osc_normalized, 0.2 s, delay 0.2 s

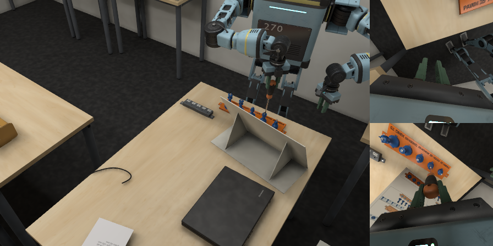R 407 25 988, 0 1 -100, -52 86 1, 31. L 328 277 865, 0 0 -100, -71 -71 1, 21. Base. Camera 1688 98 1898, -67 -27 -69, -37 93 0

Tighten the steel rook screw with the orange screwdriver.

[-0.010, -0.003, 0.001, 0.002, 0.005, 0.681, 1.00, 0.000, 0.000, 0.000, 0.000, 0.000, 0.000, 0.62, 0.000, 0.000, 0.000]
